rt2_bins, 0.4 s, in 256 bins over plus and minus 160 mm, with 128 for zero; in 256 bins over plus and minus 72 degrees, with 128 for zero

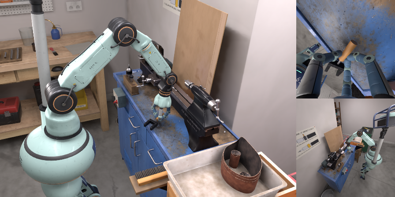R 470 41 894, -15 4 -99, 48 -87 -11, 10, tips 0 -18 146, 6 9 141, -5 9 141. Base. Camera -34 -1054 1755, 32 79 -52, 93 -37 0

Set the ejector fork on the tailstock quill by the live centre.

0 127 128 137 128 128 128 221 128 135 122 122 124 120 134 124 120 128 128 128
